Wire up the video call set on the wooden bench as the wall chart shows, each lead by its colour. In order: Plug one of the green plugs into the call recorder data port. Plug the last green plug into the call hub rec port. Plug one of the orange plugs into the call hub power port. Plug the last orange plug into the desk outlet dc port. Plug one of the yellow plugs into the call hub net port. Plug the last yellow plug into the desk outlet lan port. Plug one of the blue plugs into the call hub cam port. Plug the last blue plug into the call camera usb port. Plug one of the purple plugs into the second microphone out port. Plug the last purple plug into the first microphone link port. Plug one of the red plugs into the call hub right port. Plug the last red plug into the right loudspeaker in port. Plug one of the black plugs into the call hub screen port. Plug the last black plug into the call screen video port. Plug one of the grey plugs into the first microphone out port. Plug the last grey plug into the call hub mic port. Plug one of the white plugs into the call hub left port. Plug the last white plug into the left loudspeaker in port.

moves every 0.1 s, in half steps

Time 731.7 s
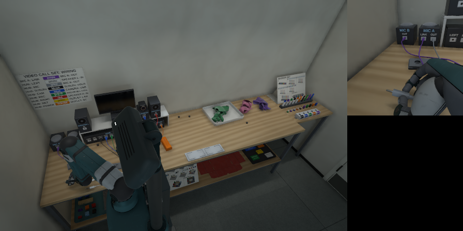C541 R325811427434573481472500596001t518534606i519556608m507544563e375688406

R498490498m500501500
hold
R500500500
R501498504498502500500
R509482517490512503500
R517462534481522505500
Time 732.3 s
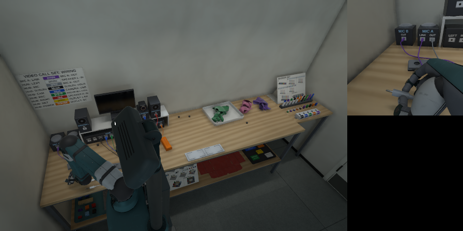C541 R325809428433572481475503597001t518534606i519556608m507545563e376685407

R521450547473532506500
R525448555469536507500
R527454561467538509500
R528464563469540509500t500505498i500495497
R528474565469540509500t500506497
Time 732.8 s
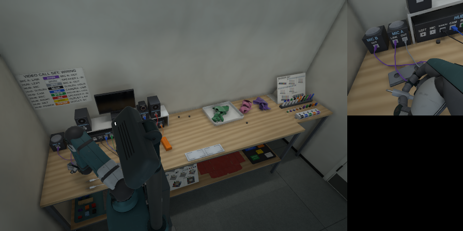C541 R331797442423562486506529595001t518534606i519556608m507545563e386672410

R529480568471540510500i501493496
R529486570473540510500t501507496
R529492572473540510500t501508496i502492496
R529496570475540508500t501509496m500500499
R529498568475538508500i502492495
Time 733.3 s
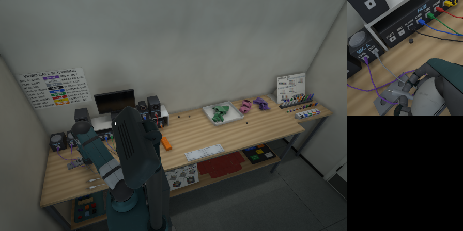C541 R337793461415552502535554577001t518534606i520555608m507545563e393669415

R529502570477540510500
R530506576477542512500
R529512583477542510500
R527518587477542510500
R521526586479540509500
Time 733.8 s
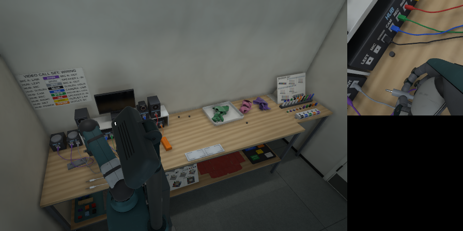C541 R344795482415547523552572546001t518534607i521555608m507545562e398673422

R517534582481536509500
R510540577487528506500
R505544572491522505500
R501544571492518503500
R495542572492516503500
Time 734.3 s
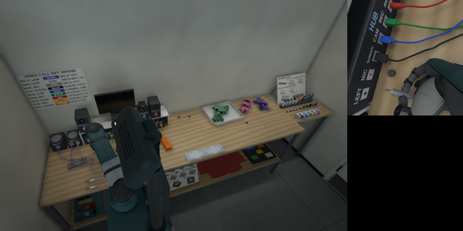C541 R345806502420546538556580523001t517534607i521555608m507545562e398688431

R492536566496510503500
R490526552
R494512529500502500500
hold
R500498502t501508496i499492496
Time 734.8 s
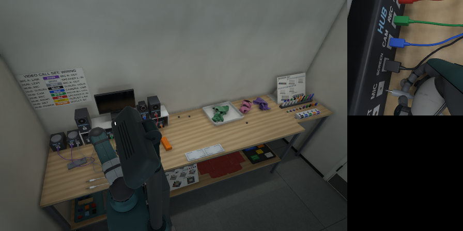C541 R343811513422546542557580518001t517534607i521555608m507545562e399699434

Rt501509496
Rt501506497i500494497
R500500498t501505498i501496498
Rm500500501
R500500500500498498500
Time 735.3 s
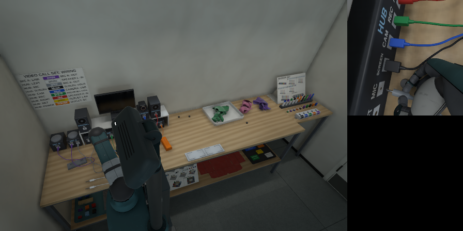C541 R343811513422546542557580518001t518534607i519556608m507545562e399699434

R499498504497496494500
R499498506495494493500
R497498507493494491500i501495498
R497498507492492489500t501506497i501494497
R497496509492492489500t501507497i501493497
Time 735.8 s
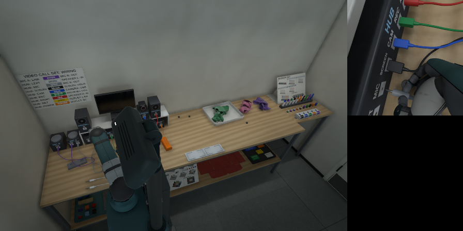C541 R343811514423552536561578517001t518534607i519556608m507545563e399700435

R497496509493494493500t501508496i501492496
R497498505497496496500t501509496
Rt501510495i502491495
Rm500500499
hold
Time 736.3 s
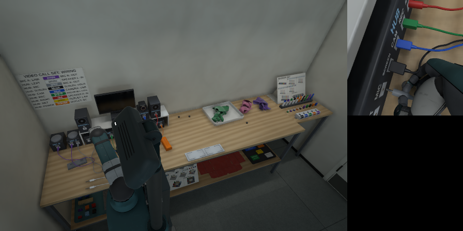C541 R343811515424557532563576516001t518534607i519555608m507545563e399701435

hold
hold
R495496505498498498500
R493496507
R493498507
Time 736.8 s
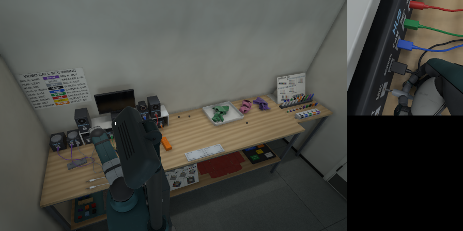C541 R343811515425558531564575515001t518534607i519555608m507545562e399702435

hold
R493500505
R493498505
R493498507
hold
